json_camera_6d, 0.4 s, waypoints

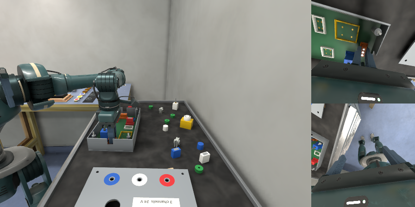R -404 11 361, -3 93 37, -68 25 -69, 110. L -156 128 588, -1 93 36, 0 36 -93, 12. Base. Camera 1457, 3 -93 -37
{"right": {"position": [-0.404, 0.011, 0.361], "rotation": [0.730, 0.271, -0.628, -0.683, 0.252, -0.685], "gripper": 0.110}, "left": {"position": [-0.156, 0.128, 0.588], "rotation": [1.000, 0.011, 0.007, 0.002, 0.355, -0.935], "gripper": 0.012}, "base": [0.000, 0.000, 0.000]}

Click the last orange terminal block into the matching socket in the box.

{"right": {"position": [-0.400, 0.012, 0.361], "rotation": [0.730, 0.273, -0.627, -0.683, 0.250, -0.686], "gripper": 0.110}, "left": {"position": [-0.155, 0.131, 0.590], "rotation": [1.000, 0.029, 0.005, -0.006, 0.364, -0.931], "gripper": 0.027}, "base": [0.000, 0.000, 0.000]}
